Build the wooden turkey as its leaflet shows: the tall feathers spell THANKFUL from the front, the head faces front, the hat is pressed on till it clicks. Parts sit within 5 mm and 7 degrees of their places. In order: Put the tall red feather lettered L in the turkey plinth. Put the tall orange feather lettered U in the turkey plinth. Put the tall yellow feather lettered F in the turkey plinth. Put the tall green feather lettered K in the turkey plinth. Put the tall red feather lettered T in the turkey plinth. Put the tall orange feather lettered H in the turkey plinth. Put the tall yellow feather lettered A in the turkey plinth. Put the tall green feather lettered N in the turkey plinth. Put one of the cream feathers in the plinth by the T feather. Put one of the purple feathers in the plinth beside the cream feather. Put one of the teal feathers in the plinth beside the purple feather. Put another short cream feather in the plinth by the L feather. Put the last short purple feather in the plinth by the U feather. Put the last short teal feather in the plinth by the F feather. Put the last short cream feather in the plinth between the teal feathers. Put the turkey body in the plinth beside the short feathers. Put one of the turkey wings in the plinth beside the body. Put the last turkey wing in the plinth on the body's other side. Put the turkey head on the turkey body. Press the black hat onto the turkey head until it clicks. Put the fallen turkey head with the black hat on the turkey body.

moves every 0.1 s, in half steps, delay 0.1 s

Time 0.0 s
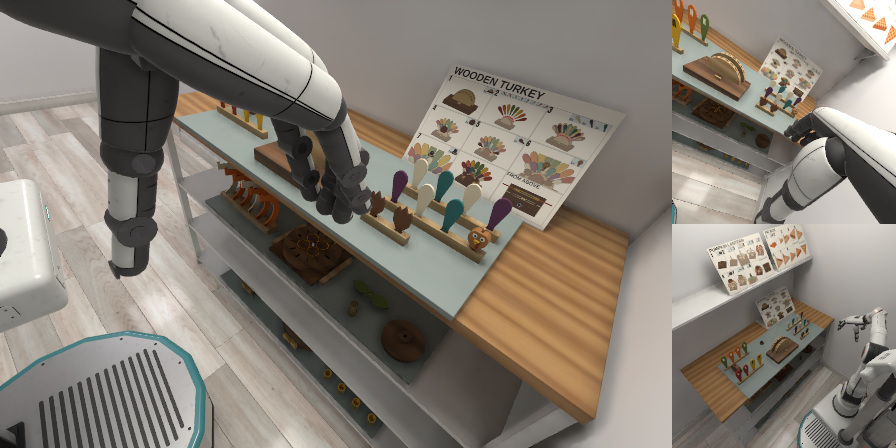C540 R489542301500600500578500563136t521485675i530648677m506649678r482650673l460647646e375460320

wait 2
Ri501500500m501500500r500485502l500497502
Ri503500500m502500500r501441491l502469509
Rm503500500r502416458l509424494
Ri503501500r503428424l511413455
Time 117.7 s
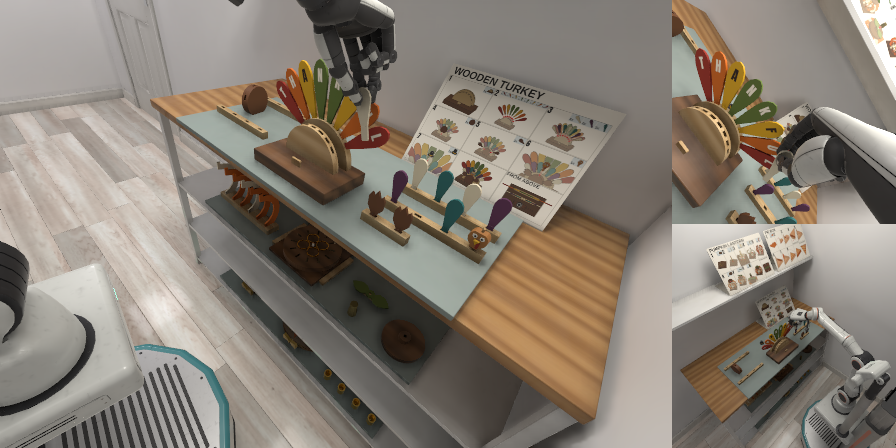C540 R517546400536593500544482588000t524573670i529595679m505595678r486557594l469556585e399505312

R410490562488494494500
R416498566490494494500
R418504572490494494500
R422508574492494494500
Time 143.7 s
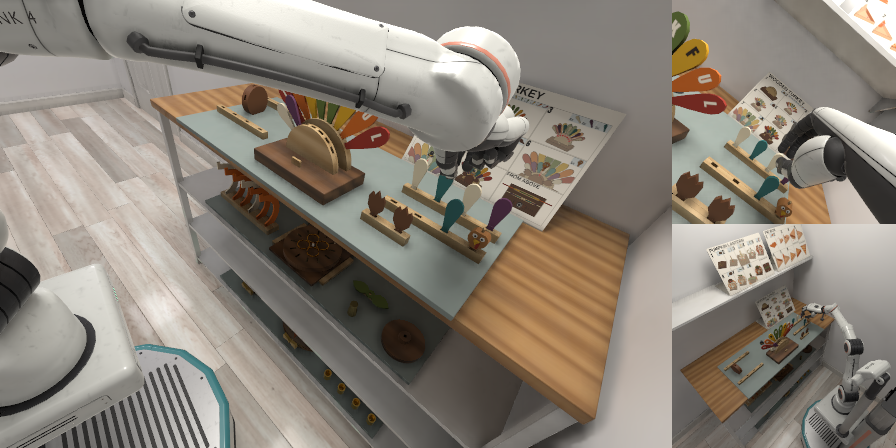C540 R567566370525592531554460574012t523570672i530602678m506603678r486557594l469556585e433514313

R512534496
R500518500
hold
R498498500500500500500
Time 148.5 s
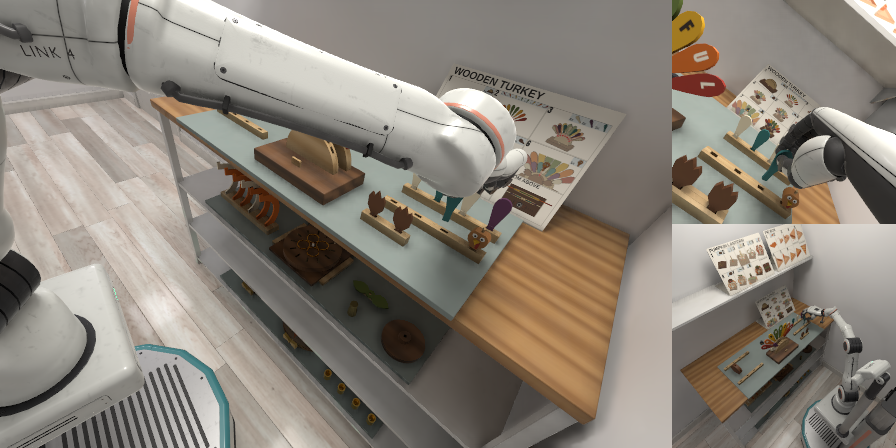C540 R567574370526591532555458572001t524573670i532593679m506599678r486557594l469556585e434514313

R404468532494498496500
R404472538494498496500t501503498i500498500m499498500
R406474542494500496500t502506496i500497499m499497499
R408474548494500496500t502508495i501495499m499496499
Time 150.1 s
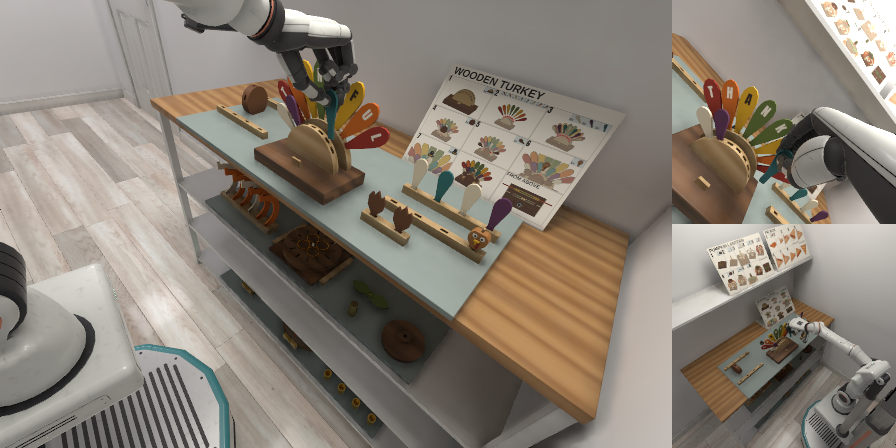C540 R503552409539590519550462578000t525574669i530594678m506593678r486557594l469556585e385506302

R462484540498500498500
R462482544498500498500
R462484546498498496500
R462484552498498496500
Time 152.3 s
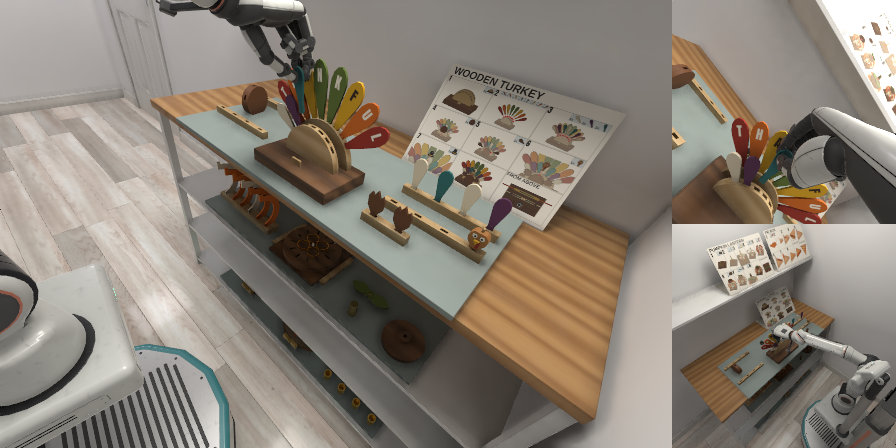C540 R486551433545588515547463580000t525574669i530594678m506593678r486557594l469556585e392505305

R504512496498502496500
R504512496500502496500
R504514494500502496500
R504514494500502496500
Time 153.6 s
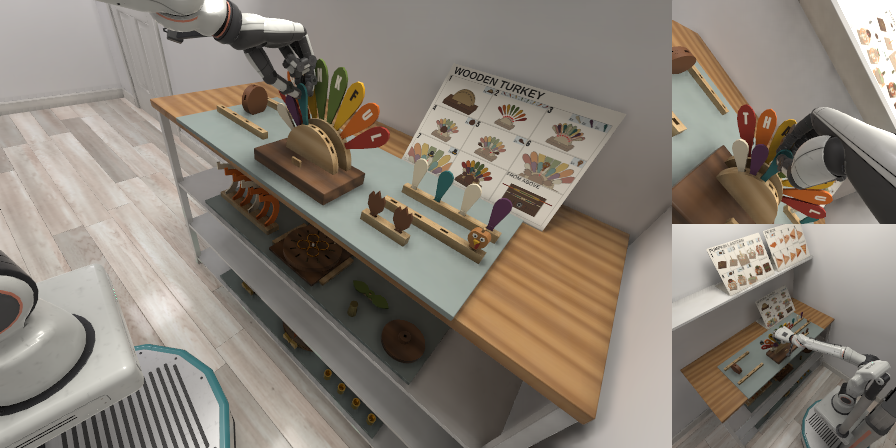C540 R488559431549586513548461579000t525574669i530594678m506593678r486557594l469556585e392505305

R502500498
hold
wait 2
R502508496
R504516494
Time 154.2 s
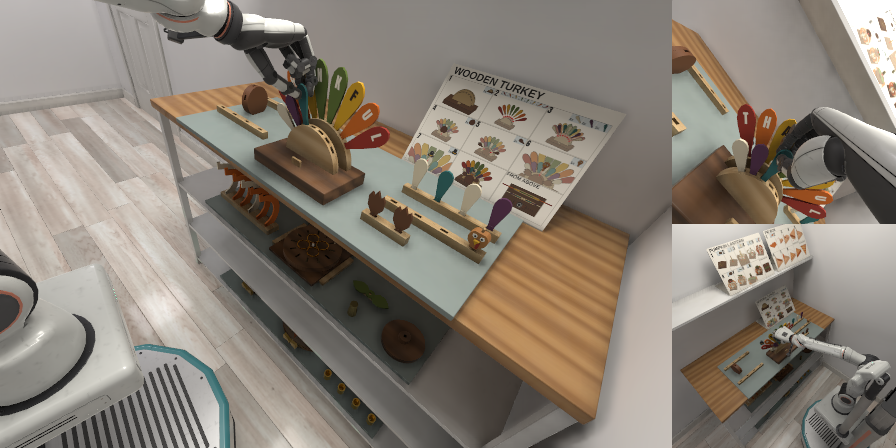C540 R488559431549586513547461579000t525574669i530594678m506593678r486557594l469556585e392505305

R506520492
R504516494
R502508496
hold
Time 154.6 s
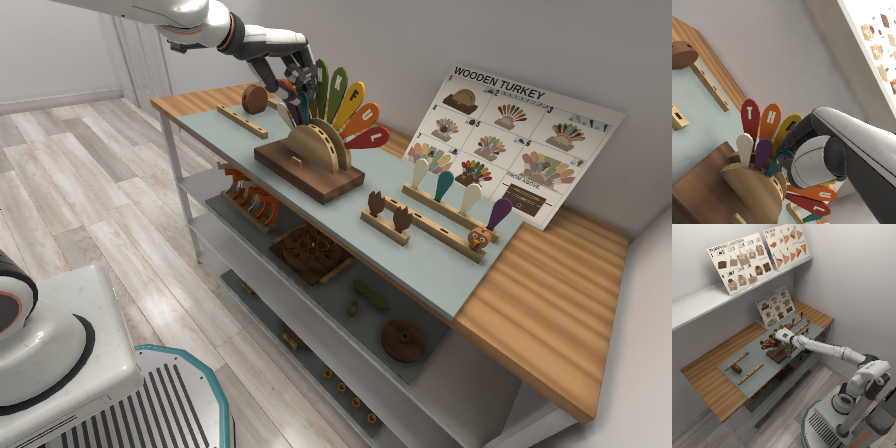C540 R489563430549586513547461579000t525574669i530594678m506593678r486557594l469556585e392505305

Rt500502500i499495499m500501500
Rt500503500i499493499
Rt499499501i500504499m500505499
Rt499497502i500505500m500505499
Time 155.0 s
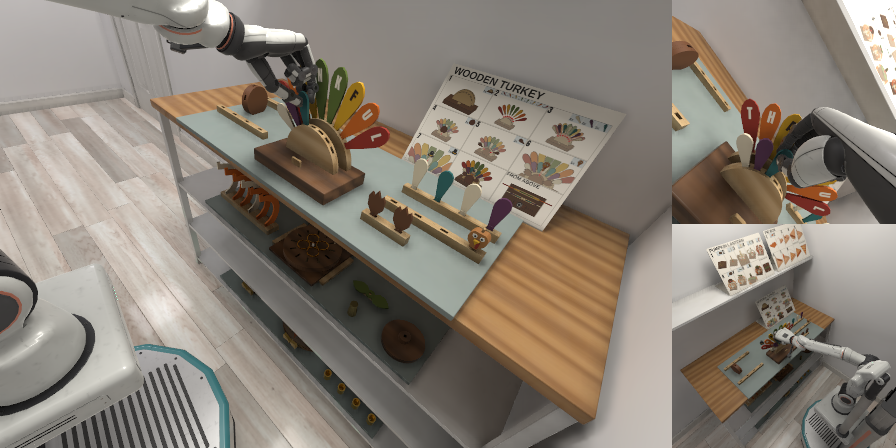C540 R489563430549586513547461579000t524574670i530595679m506595678r486557594l469556585e392505305

Rt499494502m501505499
Rt499493501i500506500m500507500
Rt500498500i500503500m500506501
Rt500502499m499508502
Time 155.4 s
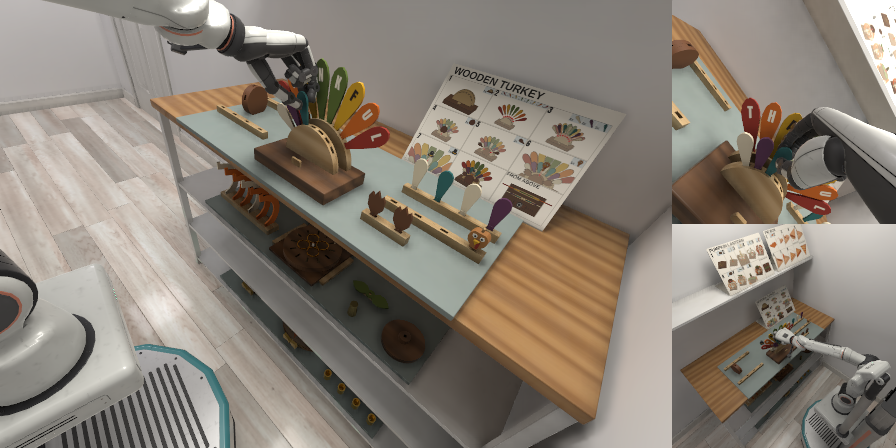C540 R489564430549586513548461579012t523568672i530602678m506600677r486557594l469556585e392505305

Ri500499500m499508502
Rt500503499m499508502
Rm499507502
Rm500504502
Rm501502501
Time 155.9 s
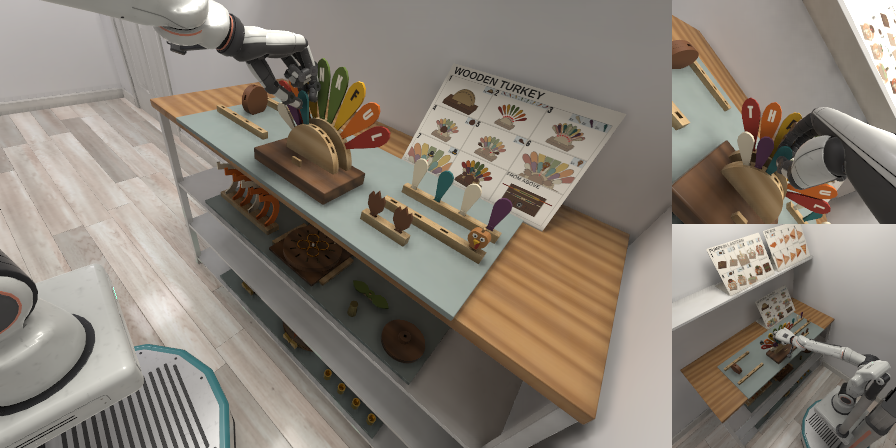C540 R489563430549586513548461579011t523571671i530602678m505604679r486557594l469556585e392505305

Rm501498500
Rm501497498
Rm501496498
Rm500499498
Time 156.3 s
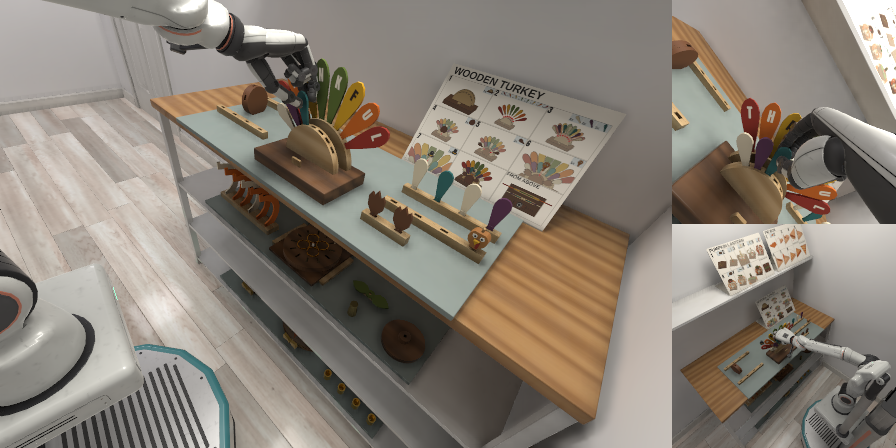C540 R489563430549586513548461579009t523571671i530602678m506601678r486557594l469556585e392505305

R500498500m500501499
R494482498m499504500
R486462498m498507502
R484442496
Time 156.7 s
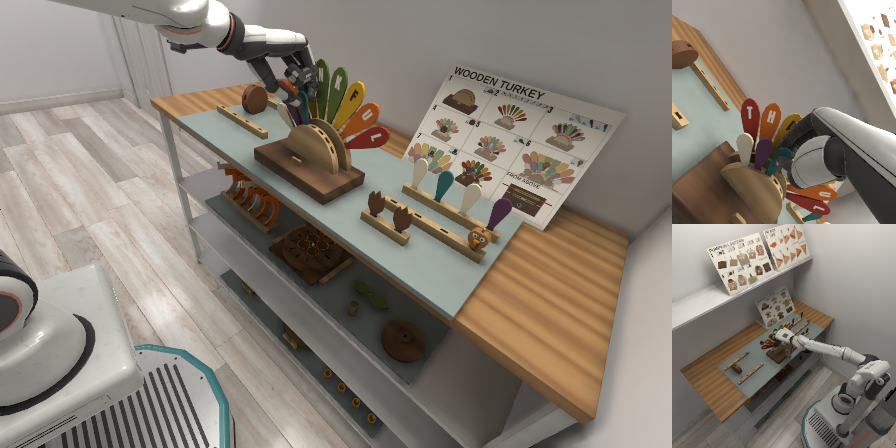C540 R489562430549586513548461579008t523571671i530602678m506600676r486557594l469556585e392505305

R490434488500502500500t500499501m500501502
R508424470504504502500m501498500
R530424452506506502500
R548432440508508504500
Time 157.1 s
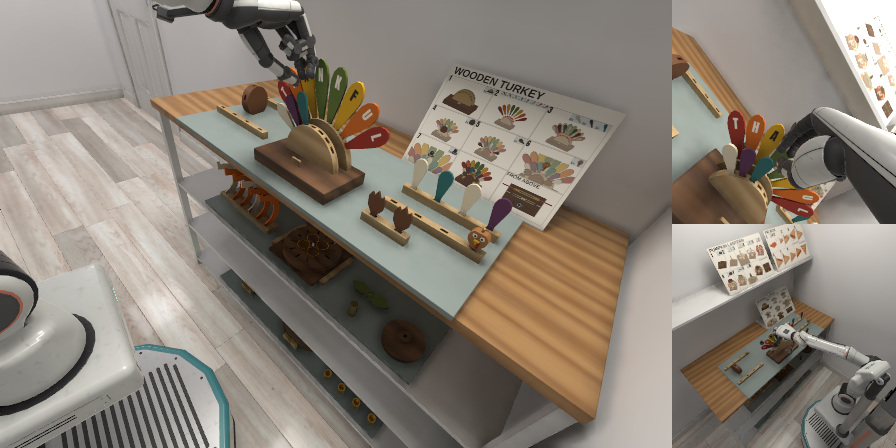C540 R487548427549586513549461578011t523570671i530602678m505604679r486557594l469556585e389506301

R558444436506510506500m500499500
R568466436504510508500
R576488438502508508500
R580510444500508510500i500501500
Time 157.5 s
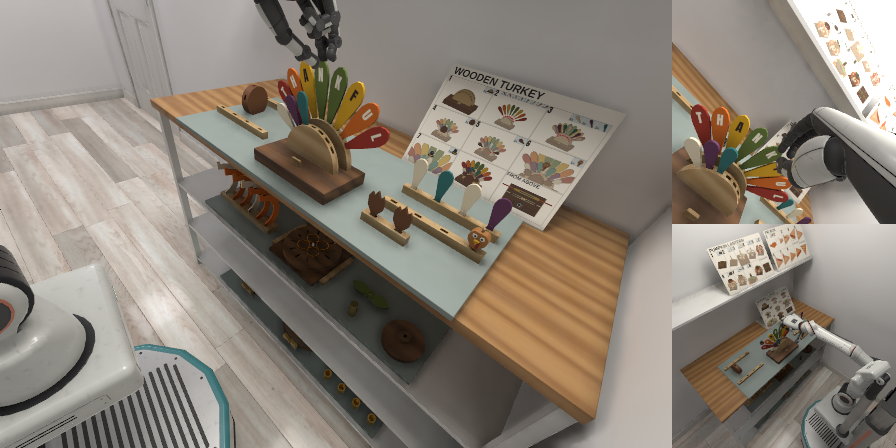C540 R499537414545588515555459573011t523570671i530602678m506603678r486557594l469556585e387506301

R580522452500506512500
R582526460500504510500
R582524466502500508500
R582522474506498508500
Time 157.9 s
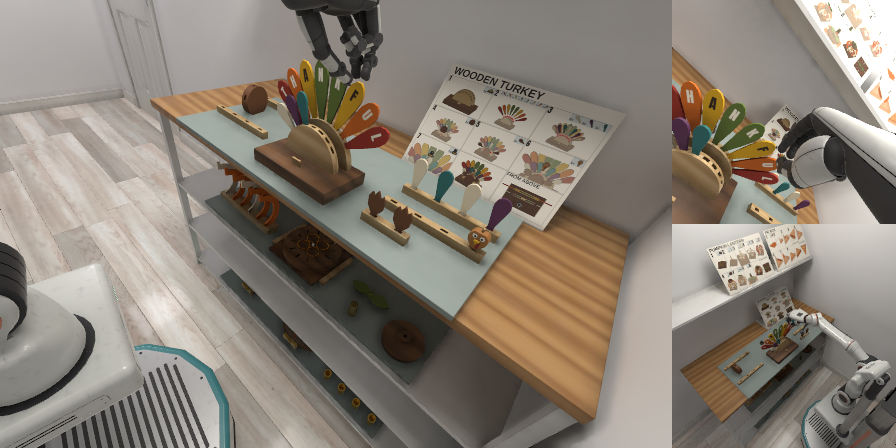C540 R516540404538591514561464571011t523570671i530603678m506602678r486557594l469556585e392505308

R584522480508498506500
R586524488508496504500
R586528496510494502500
R588540506512492502500
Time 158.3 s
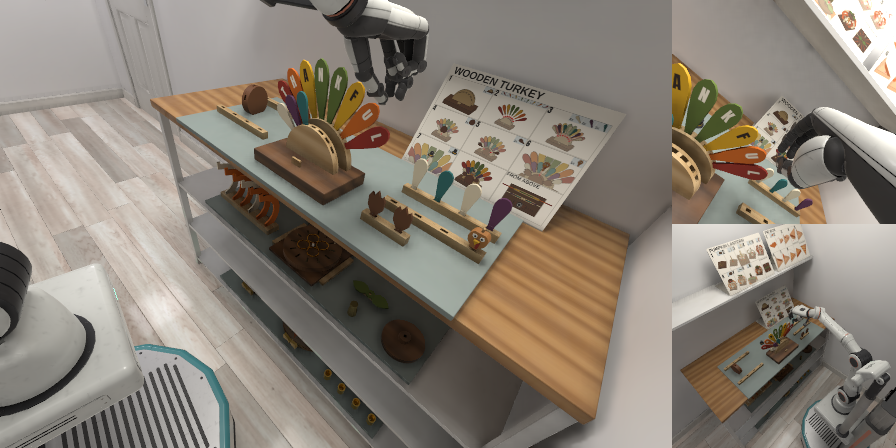C540 R534546400532593519561464571011t523570671i530603678m506602678r486557594l469556585e405506315

R584552516512492502500
R578562522510492502500
R570566524510494502500
R556568522508494502500
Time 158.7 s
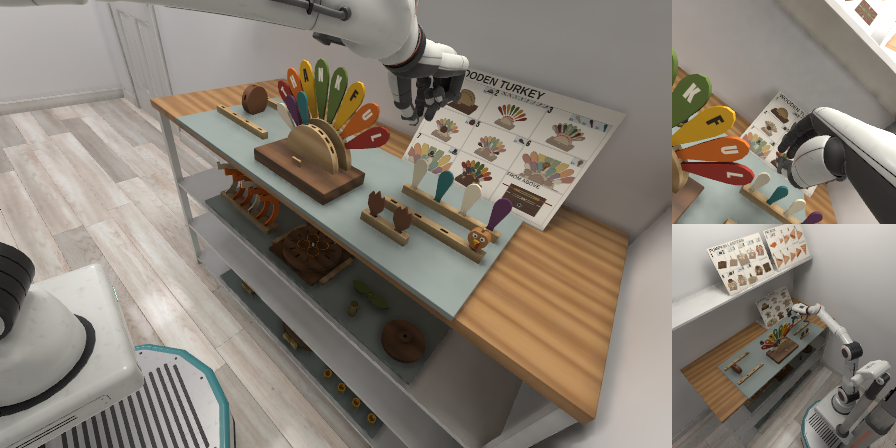C540 R554558404527592529557461572011t523570671i530603678m506602678r486557594l469556585e427513322

R542564518506496500500
R522552510506498498500
R506538504
R498518502
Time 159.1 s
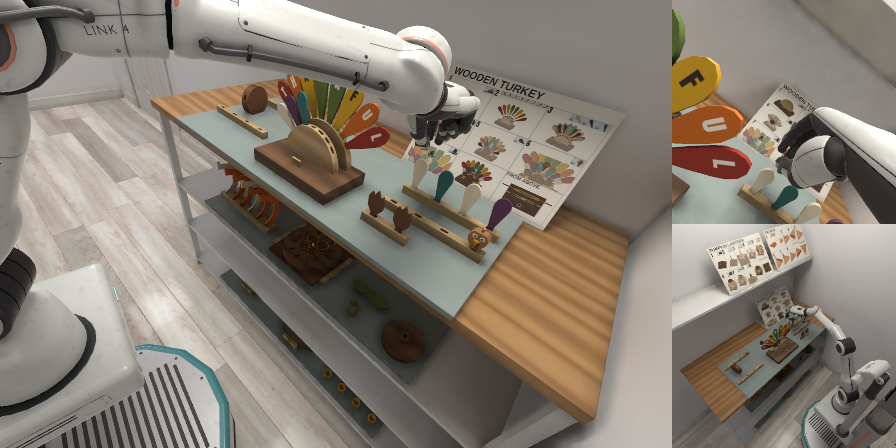C540 R562570407525591533555459573011t523570671i530603678m506602678r486557594l469556585e435516324

R498504502500500500500
R498498500
hold
hold
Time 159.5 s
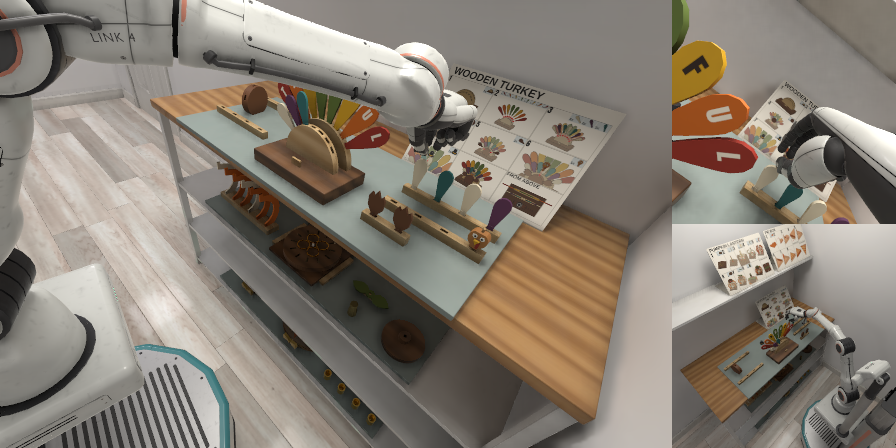C540 R563573408525591533555458572011t523570671i530603678m506602678r486557594l469556585e436517324

hold
R496498500
hold
hold
R498498498
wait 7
R498512498
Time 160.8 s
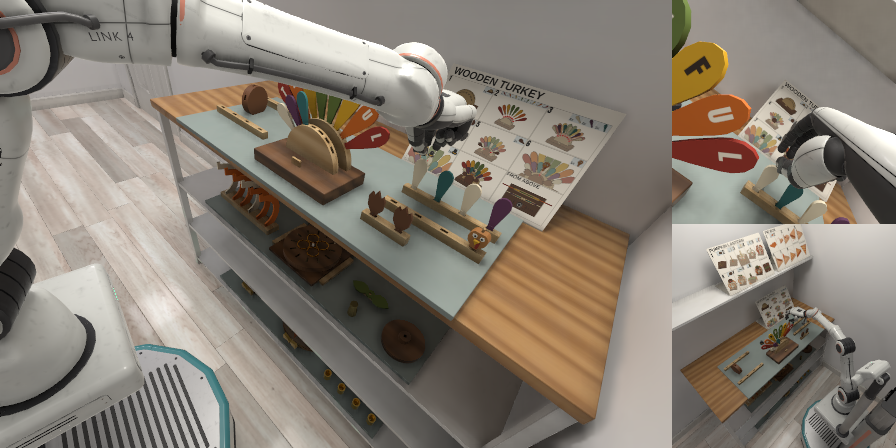C540 R562573408525591533555458572011t523570671i530603678m506602678r486557594l469556585e435516324

R498526498
R498538498
R498540498
R498536498
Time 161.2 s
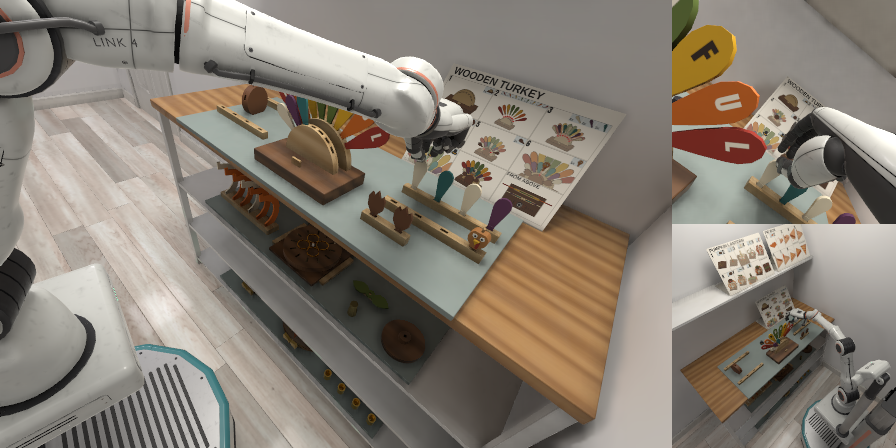C540 R562579407525591533555459572011t523570671i530603678m506602678r486557594l469556585e436517324

R498526500
R498514500
hold
R498498498
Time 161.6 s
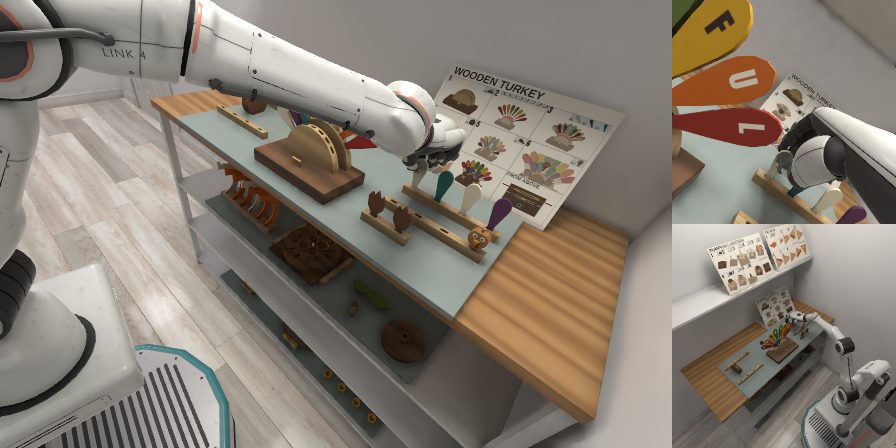C540 R562585408525591533555458572011t523570671i530603678m506602678r486557594l469556585e437517325

hold
Rt501505498i500493500m500493500
Ri500494500
Rt501504498i500494500m500493500
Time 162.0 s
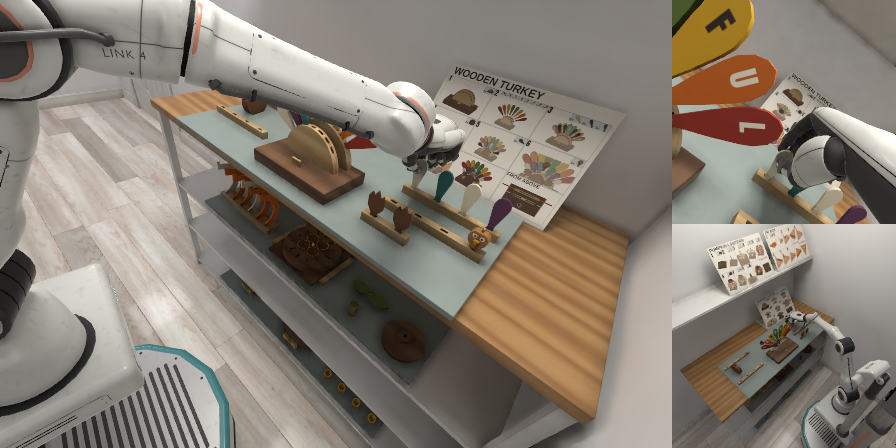C540 R562585407525591533555458572005t524572671i530599679m506599678r486557594l469556585e437517325

Rt501502498i500493499m500496499
Rt501504497m500495499
Rt501505496i500493499m500494499
Rt501508495i500493499m500494499
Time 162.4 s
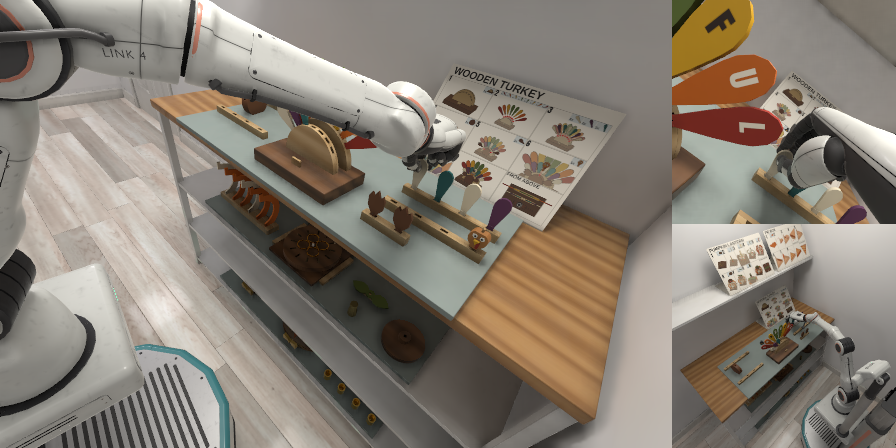C540 R562585408525591533555458572001t524573670i530595678m506594678r486557594l469556585e437517325

Rt501510495m501494499
Rt502512495i500492499m501496499
Rt501512496m501498499
hold
